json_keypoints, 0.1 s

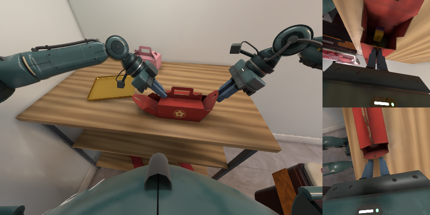R 426 -215 903, 8 49 -87, 99 -15 0, 18. L 455 -17 894, -9 -67 -74, 99 -14 1, 6. Base. Head -1 46. Camera 109 -2 1177, 69 -1 -72, -2 -100 0
{"right": {"points": [416.7, -273.6, 1007.4, 407.3, -212.2, 903.0, 444.6, -217.7, 903.2]}, "left": {"points": [465.4, 63.3, 982.8, 467.3, -18.3, 893.9, 442.0, -14.7, 893.8]}, "base": [0.0, 0.0, 0.000], "head": [-0.019, 0.805]}

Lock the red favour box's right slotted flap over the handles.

{"right": {"points": [420.1, -253.5, 1007.5, 411.8, -185.0, 907.6, 449.0, -190.5, 907.8]}, "left": {"points": [465.8, 62.9, 980.3, 468.4, -18.4, 890.9, 441.2, -14.5, 890.8]}, "base": [0.1, 0.0, 0.000]}
